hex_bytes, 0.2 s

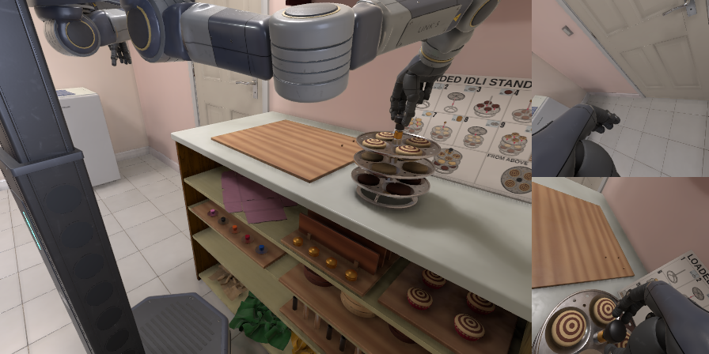R 304 150 610, -1 100 0, 12 0 99, 34, tips 15 22 124, 24 71 126, 6 71 125, -10 40 66, -21 39 60. L -578 63 1188, 0 100 0, -1 0 -100, 96, tips 15 12 123, 21 -106 124, 4 -106 125, -13 -107 122, -28 -104 102. Base. Camera 1230, 0 44 90, 100 1 0

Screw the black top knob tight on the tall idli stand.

7F58057FD80A7F9337A498008008008008008008008008008008008008008008008058017FF800800800000800800800800800800800800800800800800800800800800800800
